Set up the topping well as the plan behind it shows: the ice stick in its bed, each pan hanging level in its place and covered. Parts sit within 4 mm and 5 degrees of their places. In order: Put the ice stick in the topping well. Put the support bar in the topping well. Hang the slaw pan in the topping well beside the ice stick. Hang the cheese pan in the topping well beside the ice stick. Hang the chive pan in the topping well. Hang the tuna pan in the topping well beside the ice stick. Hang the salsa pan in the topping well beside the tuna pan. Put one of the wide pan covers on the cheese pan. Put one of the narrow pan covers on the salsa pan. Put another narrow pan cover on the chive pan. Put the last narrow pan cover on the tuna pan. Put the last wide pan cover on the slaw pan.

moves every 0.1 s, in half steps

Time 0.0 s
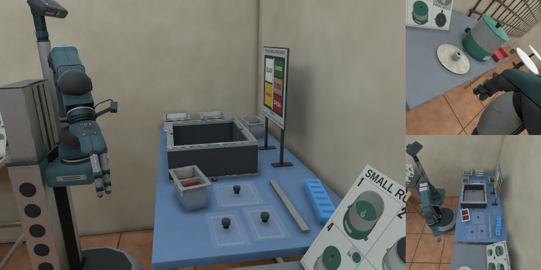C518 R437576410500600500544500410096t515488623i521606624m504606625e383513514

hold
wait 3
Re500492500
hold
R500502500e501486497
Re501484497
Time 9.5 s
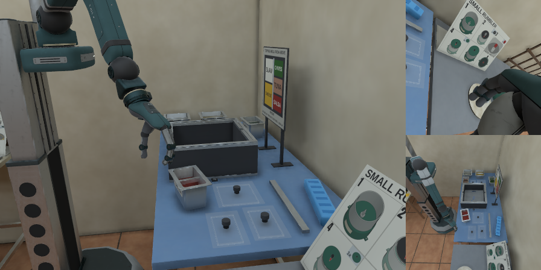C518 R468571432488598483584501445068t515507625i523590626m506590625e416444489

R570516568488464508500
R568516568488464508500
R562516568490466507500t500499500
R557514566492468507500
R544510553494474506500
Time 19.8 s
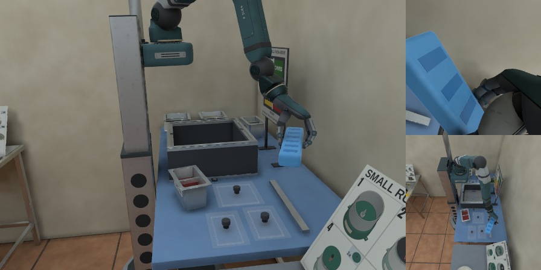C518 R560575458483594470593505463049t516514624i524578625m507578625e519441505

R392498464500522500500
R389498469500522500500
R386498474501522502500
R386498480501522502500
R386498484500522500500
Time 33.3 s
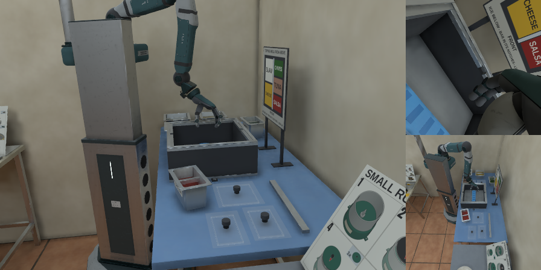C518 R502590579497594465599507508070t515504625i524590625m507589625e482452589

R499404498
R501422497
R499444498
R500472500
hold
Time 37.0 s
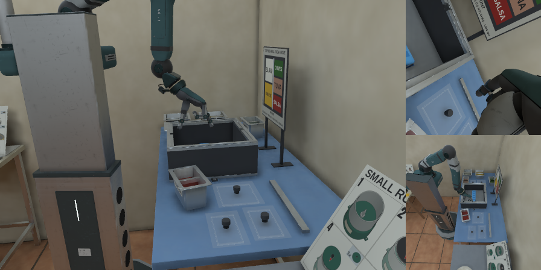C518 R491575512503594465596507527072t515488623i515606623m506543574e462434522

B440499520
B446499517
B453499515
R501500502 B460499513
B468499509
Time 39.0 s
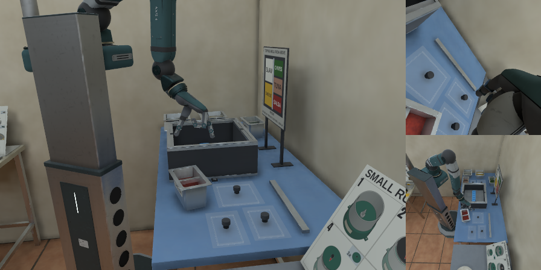C518 R490575488489594467599507488072t515488623i515606623m506543574e466434506

R501500497 B557496424
B554496428
B551496430
B546497437
B541497445
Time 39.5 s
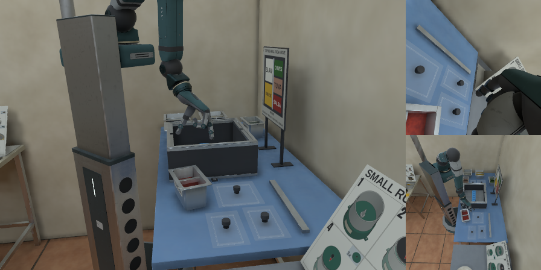C518 R491575489481594470593507463072t515488623i515606623m506543574e471434512

B534498454
B527498464
R500500500 B519499475
B511499485
R500500500
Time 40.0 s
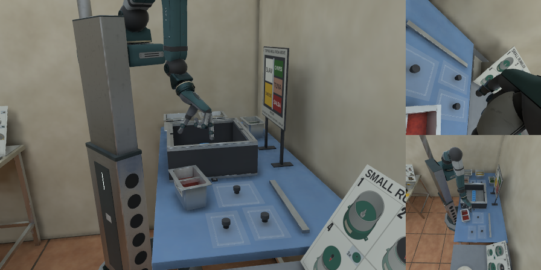C518 R492575490478594472588507453072t515488623i515606623m506543574e475434515

hold
hold
hold
R501500502
hold
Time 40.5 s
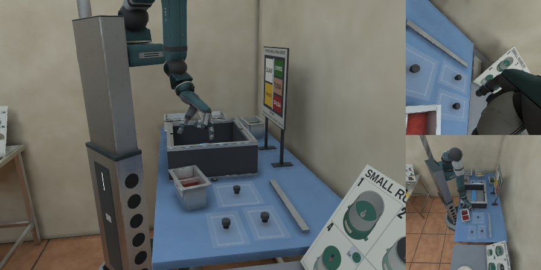C518 R491575489478594473588507453072t515488623i515606623m506543574e475434515

hold
hold
hold
hold
hold
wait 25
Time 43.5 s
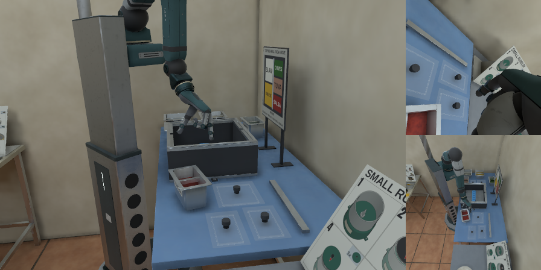C518 R491575489478594473588507453072t515488623i515606623m506543574e475434515

hold
hold
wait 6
R518500492498496501500t500509502i500484502
R539500483496490499500t500512502i500482502
R562500476492484501500t500511501i500484501
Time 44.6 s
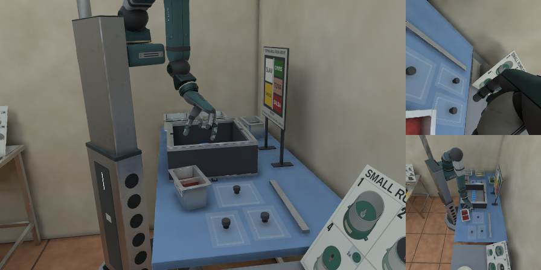C518 R496575487479593470590506457055t515497625i515591626m506543574e476434515

R579500472490480501500t500511500i500488500
R592500472487478500500t500509499i500488500
R600502476487476500500t500510500i500488500
R603502479487476500500t500511500i500489500
R604500483487476500500t500512500i500495500
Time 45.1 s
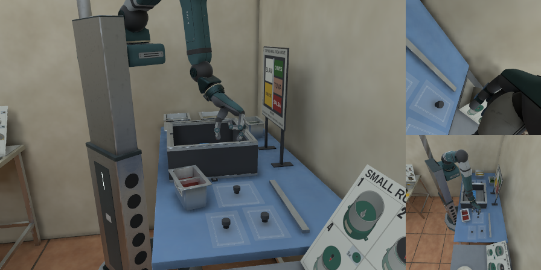C518 R522575479487589456597503477032t515511625i515574625m506543574e485439519

R604500490487478500500t500510500i500496500
R606500495489478497500t500509500
R607500499489478497500t500503500i500492499
R606504502487478498500t500502500i500499500
R603514507487478498500t500506499i500493499m500501499
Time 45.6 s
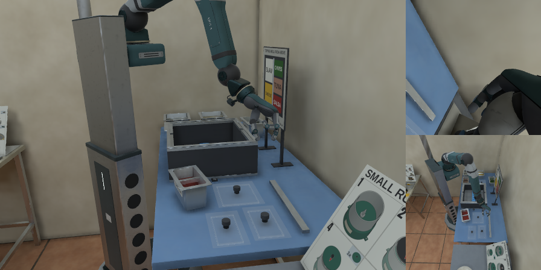C518 R550576476497583445600501497020t515521625i515569625m506543574e494447524

R598528510489480497500t500502500i500503500m500501500
R580552512491484499500
R558576511493488498500m500500501
R532596509
R513602506
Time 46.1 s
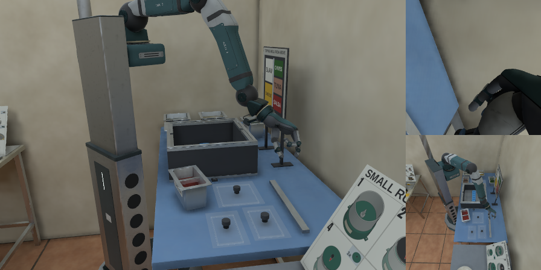C518 R566594478504580440600501508020t515523625i516571625m506544574e502468526

R502600506
R497596505
R497592503
R499584503
R499568503
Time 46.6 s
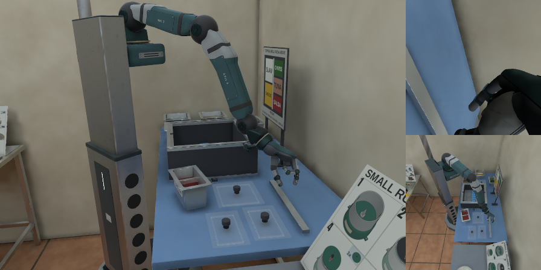C518 R566618478504580440600501508020t515523625i516571625m506544574e501493527

R497550503
R499526503
R499510503
hold
hold
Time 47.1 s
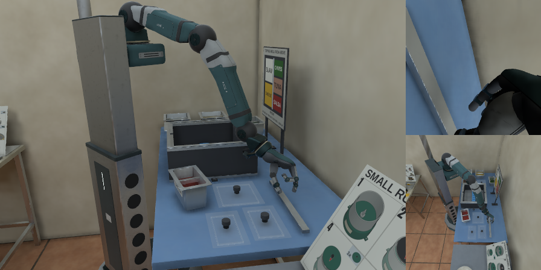C518 R566622478504580440600500508020t515523625i516571625m506544574e500501528

R500512500
R500526500
R500536500
R500538500
R500534500
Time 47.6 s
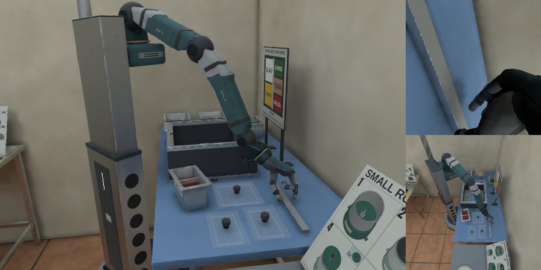C518 R565630478504580440600500508020t515523625i516571625m506544574e498509530

R500530500
R500518500
hold
R501502502
Rt501506500i500496500
hold
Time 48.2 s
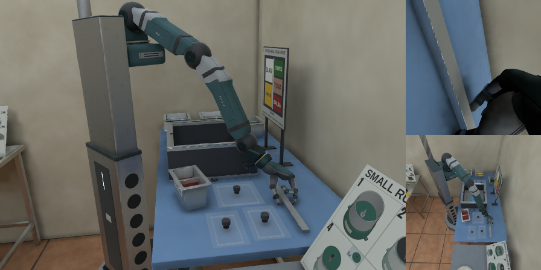C518 R566633478504580440600500508019t514523625i515571625m506544574e495515531

Rt501506500
Rt501506500i500496500
Rt501505500i500496500
Rt501505500i500496500
Rt501501500i500495500
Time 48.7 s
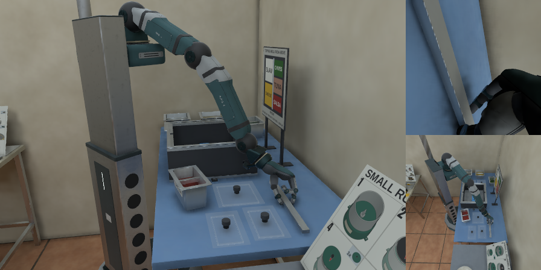C518 R566633478504580440600500508010t514530625i515566625m506544574e495515531

Ri500495500
Ri500497500
Rt502513496i502491497m500500499
R498502501500500500500t503524492i503481493m500500497
Rt504531488i505474489
Ri505474489m500500497
Rm500500497
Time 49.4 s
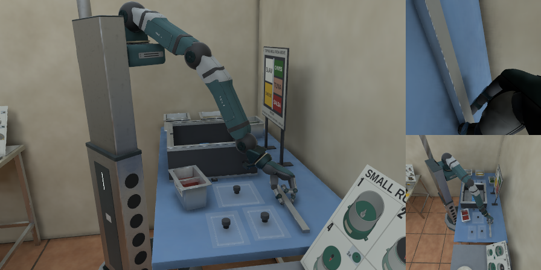C518 R566633478505579439600500508006t514533624i515563625m507544571e495515531

Rm500500497
Ri505473489m500500497
hold
R500498500m500500497
R500482500
R500464500
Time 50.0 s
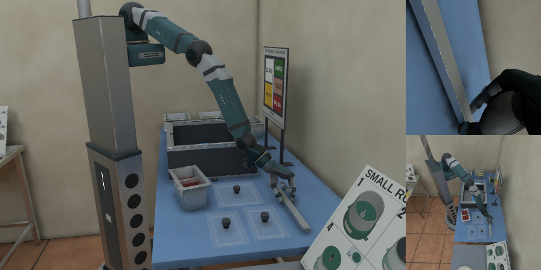C518 R566631478505580440600500508006t515533624i516563625m507544566e496513531

R502448499m500500497
R500442500t503525490i503476490
R499430498t503527488i503473488
R499420498i504473488m500501498
R501406497t503527489
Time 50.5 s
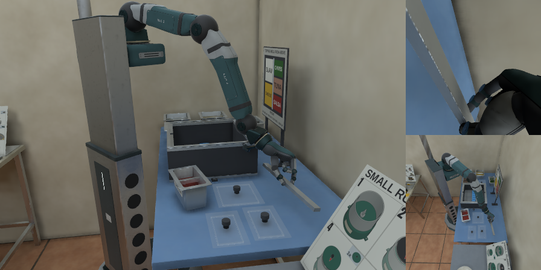C518 R566613478505579439600500508005t512534624i519563625m507545563e501493527

R501392497
R499386498t509527489
R497388499
R499394498
R501402496
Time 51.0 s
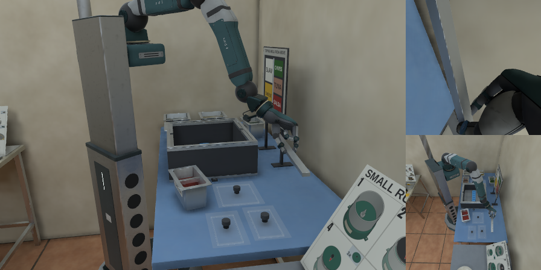C518 R566585478505579439600500508006t517533624i515563625m507545562e502464527

R499422496t502528489i505474489
R499442496
R499468498
hold
Rt500528489
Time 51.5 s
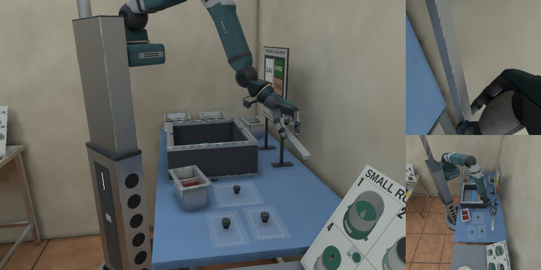C518 R566575478505580440600500508006t517533624i515563625m507545562e500453528

hold
B499500501
B496500504
B490500511
B482500517
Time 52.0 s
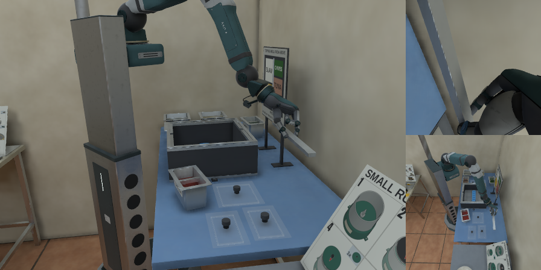C518 R567575482507580440599500511006t516533625i515563625m507545562e499453529

B474500522
R497498499 B466500527
B460499534
B454499542
R499498503 B448499548
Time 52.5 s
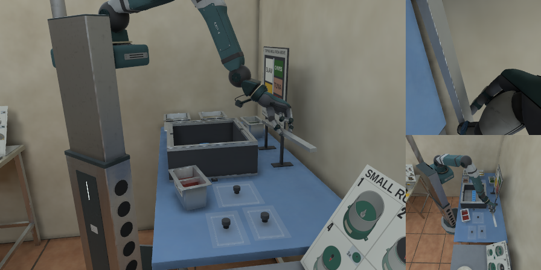C518 R564575489516580441597500526006t516533625i515563625m507545562e491453527

B443499555
R500498500 B439498563
B435497570
B432497573
B429496576
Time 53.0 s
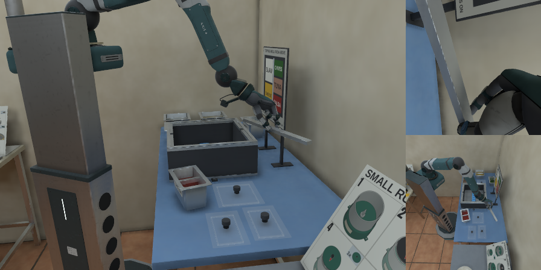C518 R556575501530580447587500549006t515533625i515563625m507545562e477453519

B429496578
R501500502 B428496579
R501500502 B428496579
B429495579
B431495578
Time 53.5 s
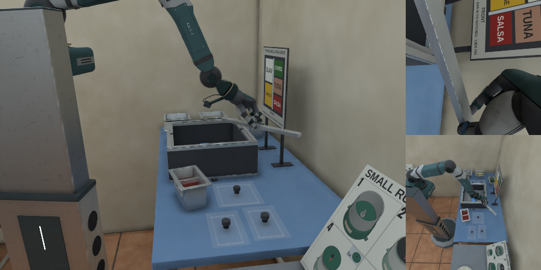C518 R544575513544580458569500573006t515533625i516563625m507545562e463453507

B434496573
Rt501528488i505473488 B437496568
B441496564
B446497559
R500498500 B452497551
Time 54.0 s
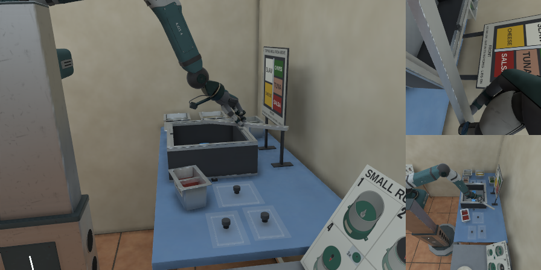C518 R533575519553580470549500587006t514533624i515563625m507545562e455453494

B458498545
B464498538
R500500500 B471499531
B479499522
B487499514
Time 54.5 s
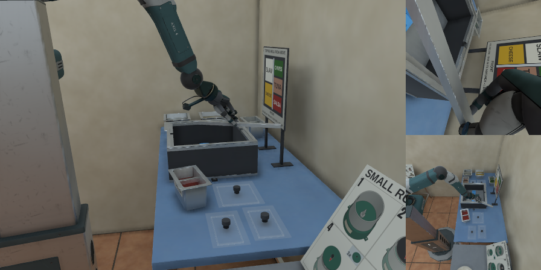C518 R527575521556580477539500592006t513533624i515563625m507545562e452453486

R501500502 B495499507
hold
hold
hold
hold
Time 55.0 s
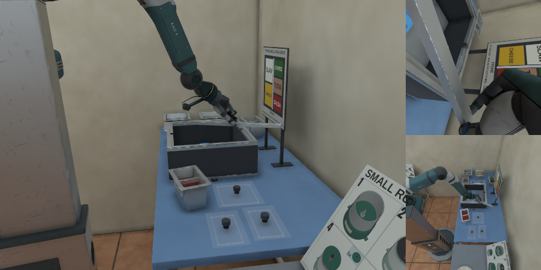C518 R526575521556580477538500592006t513533624i515563625m507545562e452453485

hold
hold
hold
Rt505528489
hold
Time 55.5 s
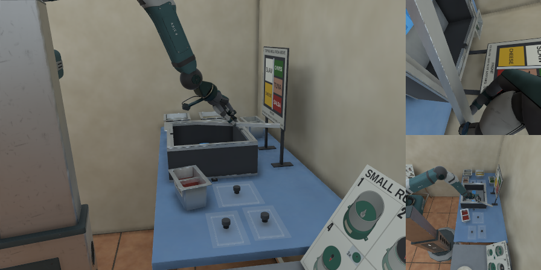C518 R526575521556580477538500592006t513533624i515563625m507545562e451453485

hold
R494498521498496501500 B500500500
R487498544498490501500
R478500568496484499500
R469500586496480499500
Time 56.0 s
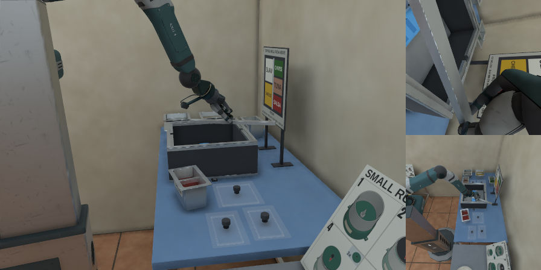C518 R523575532558579480530503595006t514533624i515563625m507545562e450454489

R464498596496478499500
R459498601494478500500
R453498601494476500500
R449498603494476500500
R446500599496478499500
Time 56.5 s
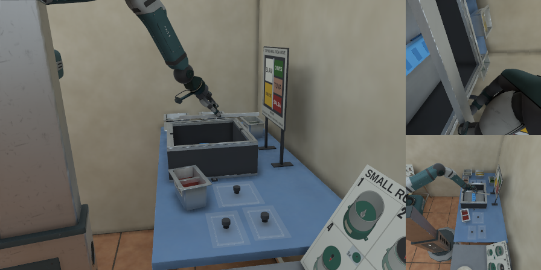C518 R512575559562578487510508599006t514533624i515563625m507545562e442458501

R443504596495478497500
R443516590495478497500
R447530578496482499500
R463550550497488499500
R483564520
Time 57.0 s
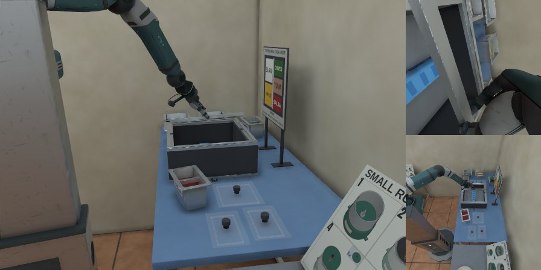C518 R501584577564577494495512599006t514533624i515563625m507545562e435467510

R495562504
R498548501
R498524501
R496508501
hold
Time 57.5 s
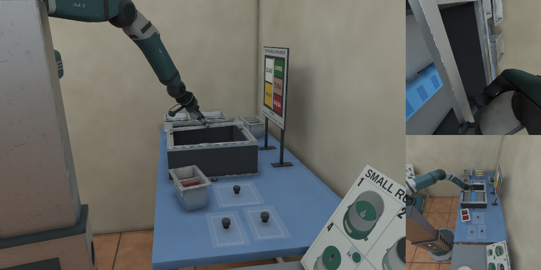C518 R501592578564577494494512599006t514533625i515563625m507545562e436477511

hold
R502500499497498499500
R503504501497494497500
R500512500497496497500
R498518501
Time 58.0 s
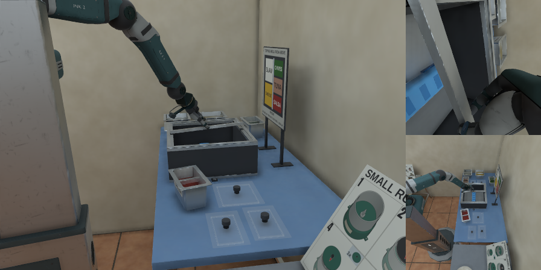C518 R501594578565575494492514599006t514533624i515563625m507545562e435479511

R497520499
R496520499
R499510503
R497506505
R498504507
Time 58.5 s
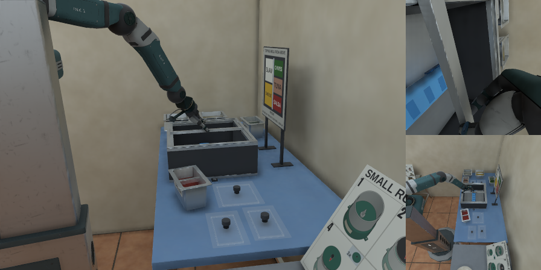C518 R501598578565576495492514599006t514533624i515563625m507545562e435483511

R498506507498500501500
R500508506
R499504504500500500500
R497500505502500499500t503529488i505475489
R497500505503500497500
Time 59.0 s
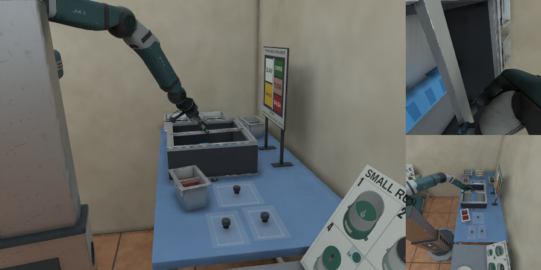C518 R501599579565576495492514599007t515532625i515562625m507545562e435485511

R499500503505500496500
R499500503503500497500
R499500503503500497500
R499500503504498494500
R499500503
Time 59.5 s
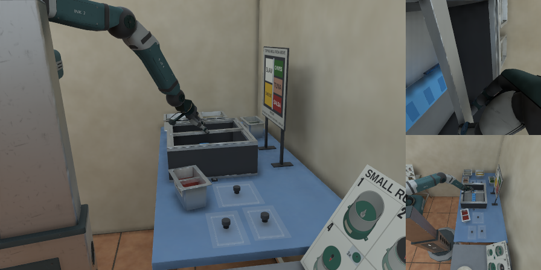C518 R501599579568573498492511599007t515532625i515562625m507545562e435486511

R498502501503500497500
R498502501505500496500
hold
R501498502503498495500
R500498500504498494500
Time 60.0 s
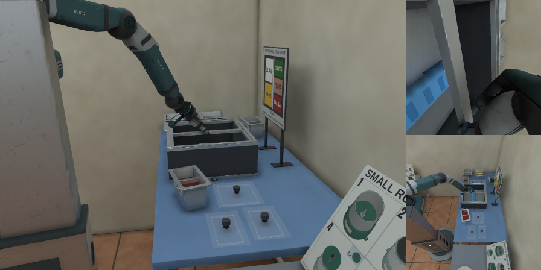C518 R501600579570571500492508599007t515532625i515562625m507545562e435486511

R498500501505500496500
R500500500503500497500
R500500500503500497500
R499500498503500495500
hold
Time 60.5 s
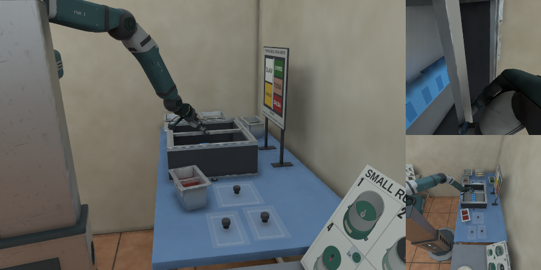C518 R501600579572569502492505600007t515532625i516562625m507545562e435487511

R500500500501500497500
hold
R500500500500500500500
Rt502522492i503481493
Rt500508498i501493498
Rt500499500i500501500
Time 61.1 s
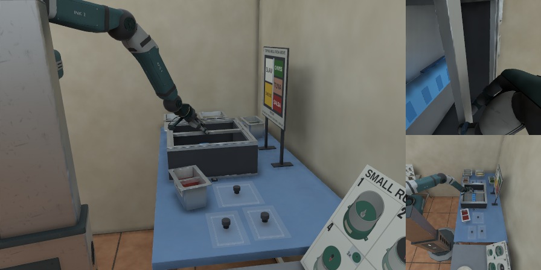C518 R501600579572569502492505600008t515531625i515563625m507545562e435487511

Rt500497500i500503500
Rt500495500i500505500
Rt500491499i500508500m500499505
Rt501493499m500498507
Rt501496499i500502500m500498508
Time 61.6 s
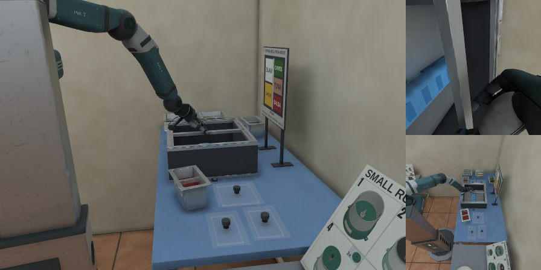C518 R501600579572569503492505600020t515523624i515572625m507543567e435487510

R500498500m500500506
R500482500t500501500m499501505
R498462501
R500444500
R499434498m500500501
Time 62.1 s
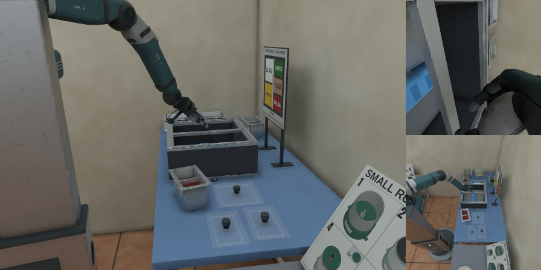C518 R500591579573569503492505600019t515523624i516571625m506544573e435480511

R502426499
R502426499
R502436499m500500501
R502452499
R502476499
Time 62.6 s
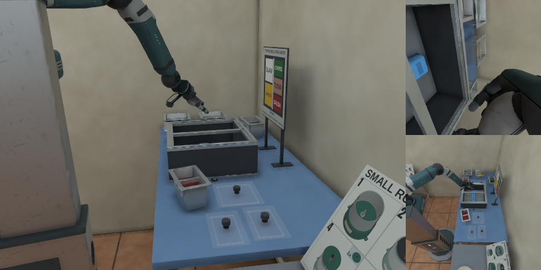C518 R501575579573569503492505600019t515523624i516571625m506543574e434464510

hold
R500500500
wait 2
Rt500496501i500505502m500500504
Rt499486502i502516502m499505522
Rt500474501i504526501m498528544
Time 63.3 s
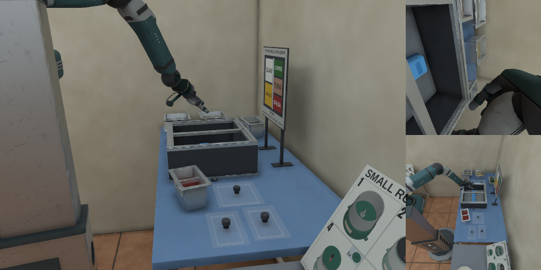C518 R501575579572569503492505600026t515519625i516577627m506543581e434463510

Rt500472499i505525498m499552545
Rt500477497i506519497m500553528
Rt500487497i505511497m502539508
Ri503506499m502519500
hold
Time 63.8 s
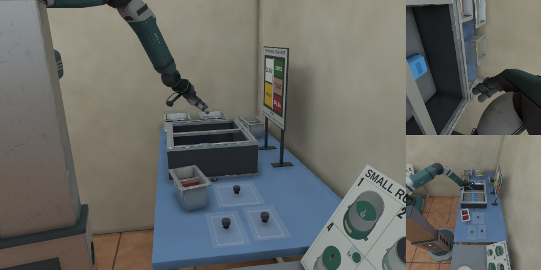C518 R501575579572569503492505600096t515489623i523605624m506603625e434463510

hold
hold
hold
hold
B502500500
B507500499
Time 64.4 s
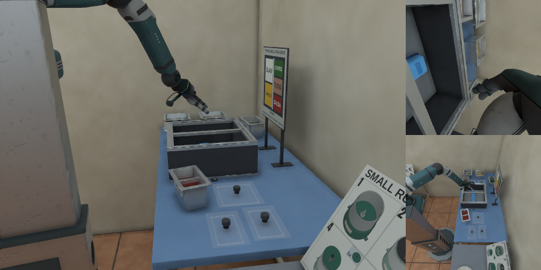C518 R500575579572569503492505600096t515488623i524606624m506606625e434463510

R500500500 B515500499
B523500499
B530500499
B537500498
B545500497
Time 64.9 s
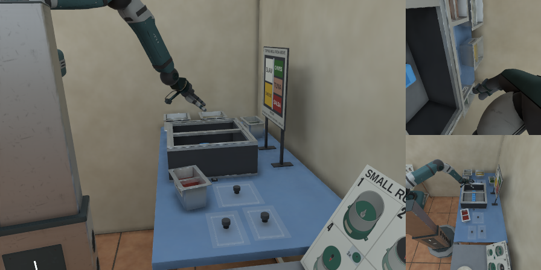C518 R498575592572569502493505600096t515488623i524606624m506606625e431463522

B551500497
B556500496
B561500495
B565500495
B568500495
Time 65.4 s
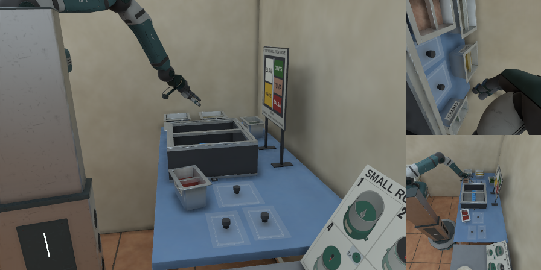C518 R492575622572569501494505600096t515488623i524606624m506606625e425463551

B571500494
B572499493
B574499493
B573500495
B572500497
